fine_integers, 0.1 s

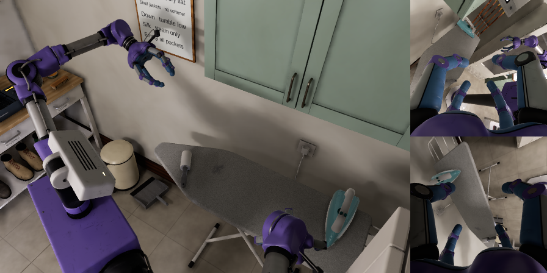R 498 -377 1226, 41 8 -91, -65 72 -23, 140, tips 0 -80 179, 80 0 179, 0 79 179, -80 0 179. L 525 389 1417, 25 -85 -47, 19 -43 88, 78, tips 0 54 179, 44 0 179, 0 -44 179, -44 0 179. Camera 24 -580 2166, 41 56 -71, 80 -59 0
49778,-37709,122580,-10282,25179,-1115,13951,0,-7963,17876,7952,-2,17896,0,7949,17896,-7951,-2,17896,52524,38885,141658,20297,3588,1403,7794,0,5400,17929,4355,3,17932,0,-4354,17931,-4354,-2,17932

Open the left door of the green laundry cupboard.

50762,-36943,123028,-11474,23874,-1323,13972,0,-7954,17829,7996,-1,17894,0,7994,17895,-7995,-2,17895,53593,35808,142487,18500,4085,1203,5546,0,4100,17929,3155,3,17933,0,-3154,17931,-3154,-2,17932
